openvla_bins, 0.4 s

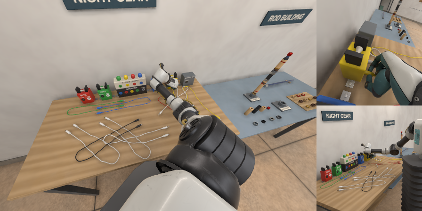R 105 -154 909, -8 33 94, 99 -10 12, 1, tips 15 34 106, 18 57 108, 6 45 63, -10 43 56, -22 42 51. Base. Head -51 49. Camera 627, 1 -65 -76

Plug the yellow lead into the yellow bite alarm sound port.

104 139 95 127 128 120 35 129 124 128 127 136 127 128 127 133 128 126 132 128 127 132 128 128 128 128 128
